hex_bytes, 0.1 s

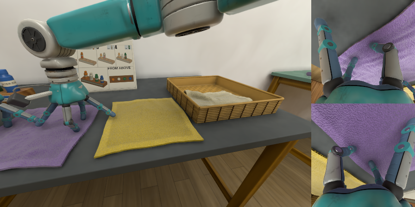R -228 204 268, -1 100 -2, -26 2 97, 43, tips 0 -29 123, 96 0 108, 0 28 122, -96 0 109. L -428 203 230, -1 100 0, -29 0 96, 43, tips 0 28 123, 90 0 114, 0 -29 123, -96 0 109. Base. Head -25 28. Camera 218, 0 46 89, 100 0 0

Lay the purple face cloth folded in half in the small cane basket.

800800800800800800A9E8008008008008008008007ED7F8800800800800800800800800800A7C800800800800800800800800800800800800800800800800800
